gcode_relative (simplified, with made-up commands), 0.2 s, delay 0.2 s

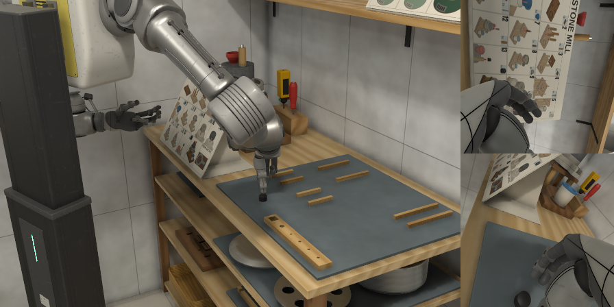R 346 -361 857, 0 0 -100, 81 59 0, 39, tips 14 23 134, 25 78 136, 7 79 135, -11 44 71. L 296 60 1030, 20 -85 49, -85 10 52, 73, tips 11 -6 134, 26 -95 135, 7 -96 136, -11 -44 71. Base. Camera -758 -1212 1520, 70 61 -37, 65 -76 -3

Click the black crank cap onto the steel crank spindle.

T1 G91 G1 X0.9 Y-0.1 Z-13.0 A-0.4 B0.2 C0.0 S28.4
T1 M100 (thumb) 1.0 3.0 0.0
T1 M100 (index) 0.0 -4.5 0.0
T1 M100 (middle) 0.0 -3.0 0.0
T2 G91 G1 X0.0 Y0.0 Z0.0 A0.0 B0.0 C0.0 S73.6
